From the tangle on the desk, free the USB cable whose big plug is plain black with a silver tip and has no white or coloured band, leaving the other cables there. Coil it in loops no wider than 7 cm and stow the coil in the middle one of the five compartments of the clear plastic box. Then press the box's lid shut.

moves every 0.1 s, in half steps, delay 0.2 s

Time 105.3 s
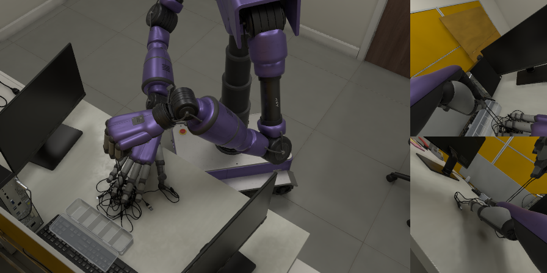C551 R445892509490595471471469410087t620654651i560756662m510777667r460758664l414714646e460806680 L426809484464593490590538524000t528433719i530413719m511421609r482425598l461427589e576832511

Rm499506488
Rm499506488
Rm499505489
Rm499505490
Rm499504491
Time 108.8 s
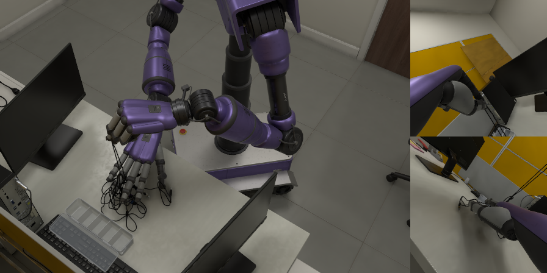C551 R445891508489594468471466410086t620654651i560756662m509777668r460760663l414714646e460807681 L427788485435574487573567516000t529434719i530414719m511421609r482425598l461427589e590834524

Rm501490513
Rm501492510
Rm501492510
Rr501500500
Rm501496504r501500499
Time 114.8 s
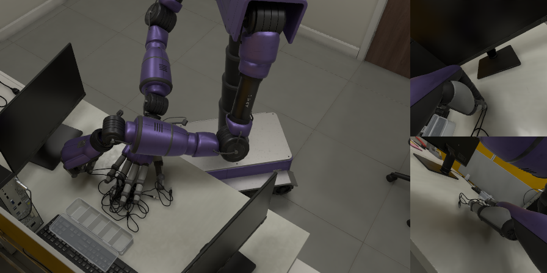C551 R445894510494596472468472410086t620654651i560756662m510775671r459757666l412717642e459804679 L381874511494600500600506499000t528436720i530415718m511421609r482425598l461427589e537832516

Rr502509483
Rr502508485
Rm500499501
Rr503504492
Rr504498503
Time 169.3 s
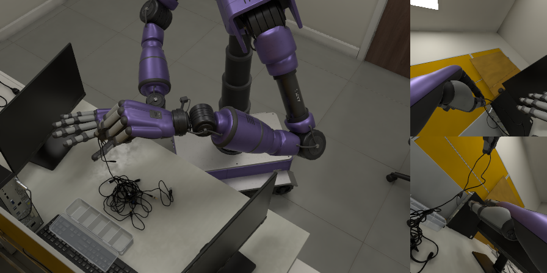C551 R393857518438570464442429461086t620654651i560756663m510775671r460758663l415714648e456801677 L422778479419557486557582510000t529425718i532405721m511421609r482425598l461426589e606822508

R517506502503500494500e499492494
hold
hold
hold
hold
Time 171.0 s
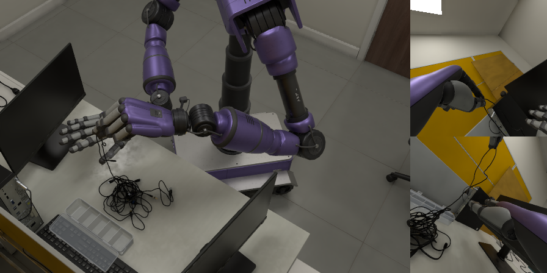C551 R399860518444576466436435460086t620654651i560756663m510775671r460758663l415714648e456800677 L421773479416552486552585508000t529425718i532405721m511421609r482425598l461426589e606822508

L502486499
hold
hold
hold
hold
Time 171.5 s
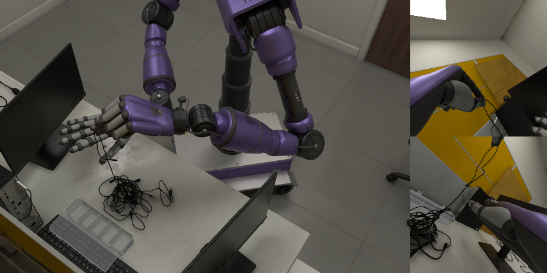C551 R399860518444576466436435460086t620654651i560756663m510775671r460758663l415714648e456800677 L420770478414549485548587508000t529425718i532405721m511421609r482425598l461426589e605822508

L503492501500500504500
L500484500499500507500
L500480500499500507500
L500478500499500507500
L502478499499498507500
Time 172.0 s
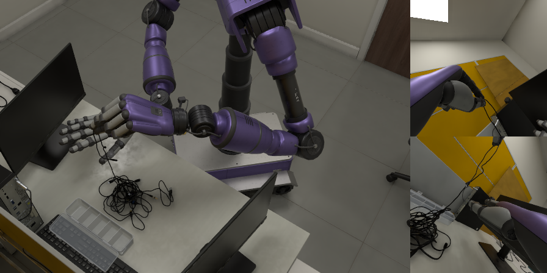C551 R399860518444576466436435460086t620654651i560756663m510775671r460758663l415714648e456800677 L419767478412545485545589508000t529425718i532405721m511421609r482425598l461426589e605823509

L502480499498498508500
L502482499498500508500
L502484499499500507500
L502488499500500504500
hold
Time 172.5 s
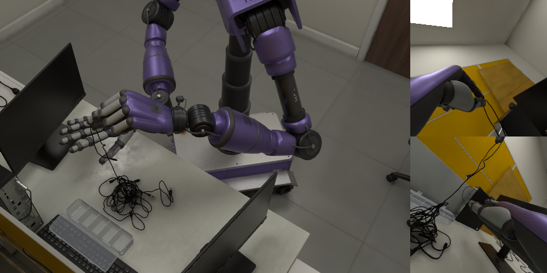C551 R399860518444576466436435460086t620654651i560756663m510775671r460758663l415714648e456800677 L418761478409539484539592507000t529425718i532405721m511421609r482425598l461426589e603824510

hold
hold
hold
hold
R488484491501492506500e497498499
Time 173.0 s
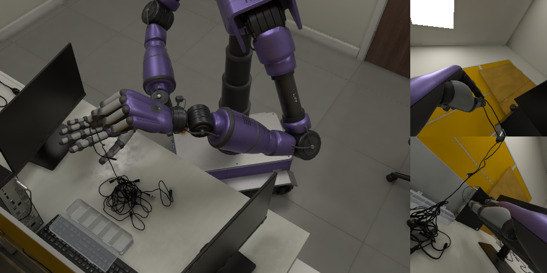C551 R399860518444576466436435460086t620654651i560756663m510775671r460758663l415714648e456800677 L418761478409539484538592507000t529425718i532405721m511421609r482425598l461426589e603824510

R472470479502486515500e497500502
R460458470502480520500e495498503
R455454465501476522500e485488502
R452450463500474525500e470468496
R450450464499474526500
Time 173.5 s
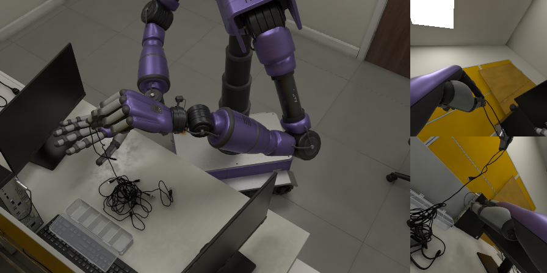C551 R391852511440570461451429449086t620654651i560756663m510775671r460758663l415714648e454800678 L418761478409539484538592507000t529425718i532405721m511421609r482425598l461426589e603824510

R448448465499474526500e477468488
R450448464498474524500e484468484
R454452466499474523500
R456452470498476522500
R467462477498482517500e491462468
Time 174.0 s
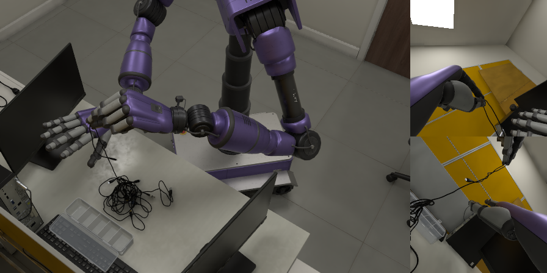C551 R376838499436555446486423438086t620654651i560756663m510775671r460758663l415714648e446790676 L418761478409539484538592507000t529425718i532405721m511421609r482425598l461426589e603824510

R479472487500488512500e505478472
R493484495498494505500l499504494e510490476
hold
hold
hold
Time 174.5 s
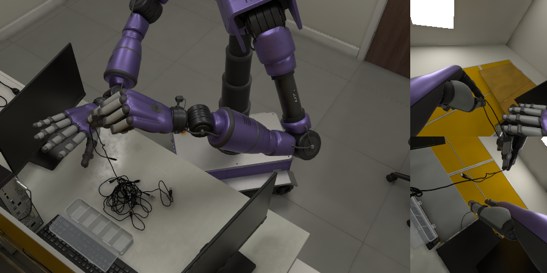C551 R371833495437551441496422438086t620654651i560756663m510775671r460758663l414715646e444785674 L418761478409539484539592507000t529425718i532405721m511421609r482425598l461426589e603824510

hold
R509516504500496496500
R514540504502492492500
R515560506504490486500
R516564505503490485500e522496469
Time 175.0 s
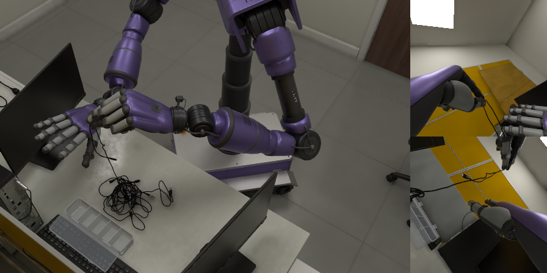C551 R372838495440552439495422438086t620654651i560756663m510775671r460758663l414715646e444785673 L418761478409539484539592507000t529425718i532405721m511421609r482425598l461426589e603824510

R515552506504492486500e521494468
R515534506504494491500e516488471
R509512504e510484474
Re508488477
R507494505502500499500
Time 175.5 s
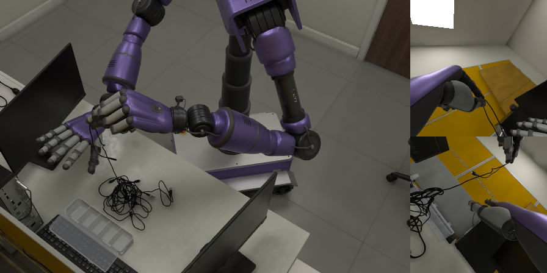C551 R374851495450559436492424436086t620654651i560756663m510775671r460758663l414715646e447786670 L418761478409539484539592507000t529425718i532405721m511421609r482425598l461426589e603824510

hold
R510496506
R522496511497508495500
R532496516492516493500
R541496520489520492500
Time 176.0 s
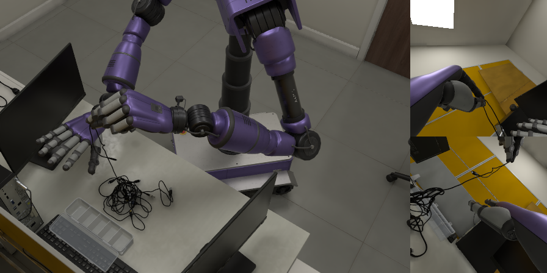C551 R375851495450560437490424436086t620654651i560756663m510775671r460758663l414715646e447787672 L418761478409539484539592507000t529425718i532405721m511421609r482425598l461426589e603824510

R542496522489522492500e533534502
R538498518490520494500e524516494
R526498513493514495500e516504487
R516500507496508497500e507496484
Re502490483
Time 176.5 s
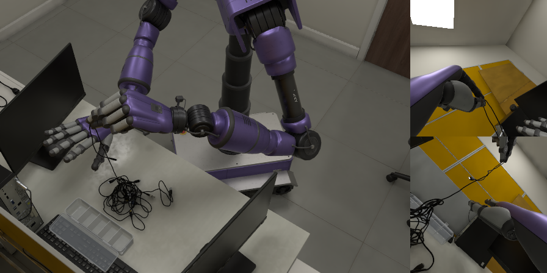C551 R383851500444558441472420447086t620654651i560756663m510775671r460758663l414715646e454798676 L418761478409539484538592507000t529425718i532405721m511421609r482425598l461426589e603824510

hold
hold
hold
R509502509508502493500
R517508514514506488500
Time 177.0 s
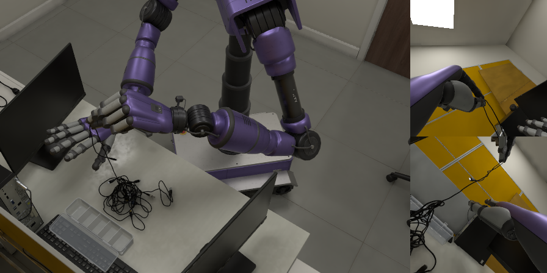C551 R383851500443559442472420446086t620654651i560756663m510775671r460759663l414715646e454798676 L418761478409539484538592507000t529425718i532405721m511421609r482425598l461426589e603824510

R523510517517508481500
R527514519519508480500
R527516519519508480500
R525518520521508479500
R525518520521510477500
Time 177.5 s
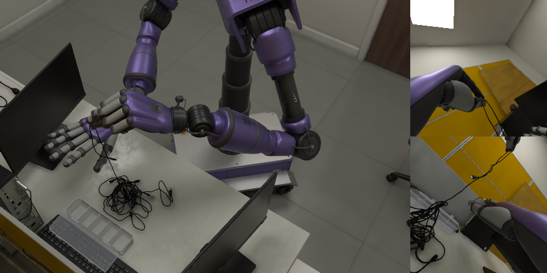C551 R389857506452577458454437437086t620654651i560756663m510775671r460758663l414715646e453799679 L418761478409539484538592507000t529425718i532405721m511421609r482425598l461426589e603824510

R527516519521510477500
R526516518521508479500e490468474
R523516517520506482500e491466471
R517514514516506484500e491466471
R513508511512504489500e491470475
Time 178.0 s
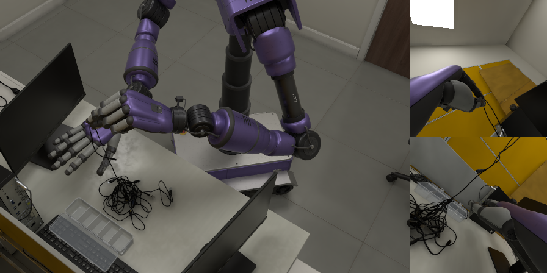C551 R396863512465590475440458432086t620654651i560756663m510775671r460758663l414715646e451794675 L418761478409539484538592507000t529425718i532405721m511421609r482425598l461426589e603824510

R508502507506502494500e495478482
Re498488488
hold
hold
hold
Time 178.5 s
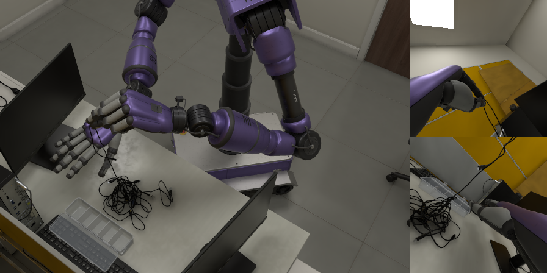C551 R398865513470593481436465432086t620654651i560756663m510775671r460758663l414715646e449791673 L418761478409539484539592507000t529425718i532405721m511421609r482425598l461426589e603824510

R501498502
hold
hold
R503498501e496486489
Re489474488
Re483468486
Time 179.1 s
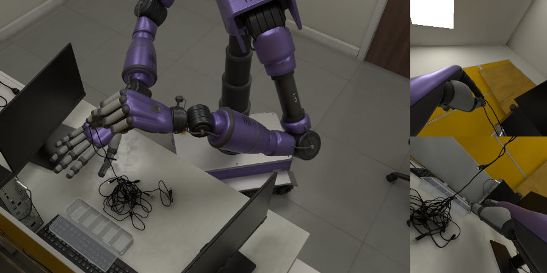C551 R398865513470593481436465432086t620654651i560756663m510775671r460758663l414715646e448790673 L418761478409539484538592507000t529425718i532405721m511421609r482425598l461426589e603824510

Re483468486
R507498505498502501500
R516496512492506507500e513524507
R526496518487510514500
R532498521484512520500e537558521
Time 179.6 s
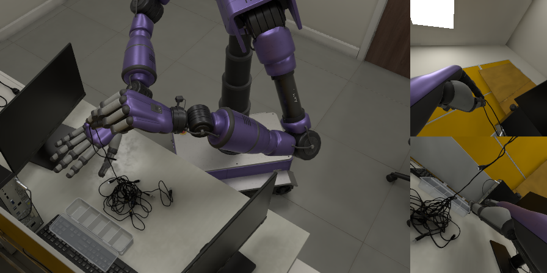C551 R399865514467592479435461434086t620654651i560756663m510775671r460759663l414715646e446788674 L418761478409539484538592507000t529425718i532405721m511421609r482425598l461426589e603824510

R532500521482512521500e552568519
R534502520482514521500e560564512
R532500521483514523500e562556504
R534500520483514523500e567554501
R532504521482514521500e566546495
